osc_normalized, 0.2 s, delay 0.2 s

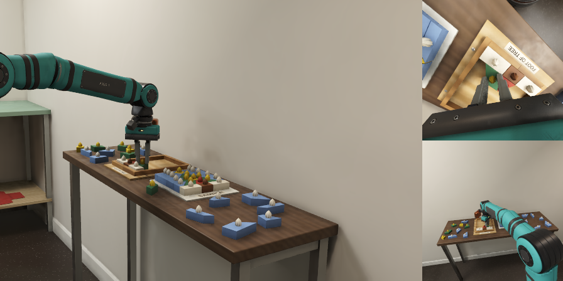R 686 375 45, 0 0 -100, -91 42 0, 21. Camera 312 -1240 437, 35 92 -19, 93 -36 3

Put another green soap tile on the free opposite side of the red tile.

[-0.041, 0.167, 0.050, 0.000, 0.000, -0.186, 0.50]
